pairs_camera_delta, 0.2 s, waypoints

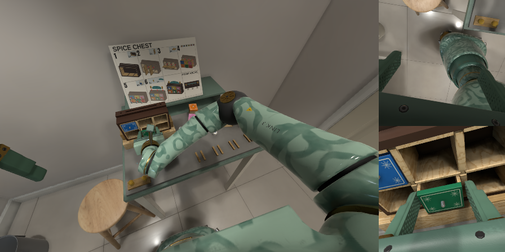R -183 27 570, -33 -43 84, 94 -26 24, 64. L -327 96 211, 0 67 74, 96 -20 18, 110. Base. Head -16 48. Camera 1346, 0 -67 -74

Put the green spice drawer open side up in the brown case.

R: position x=+7 y=+16 z=-10 rotation rx=+0.0 ry=+0.1 rz=+0.1 | L: position x=+0 y=+0 z=+0 | base forward=+0 left=+0 turn_left=+0.0 | head pan=+0.2 tilt=+0.0
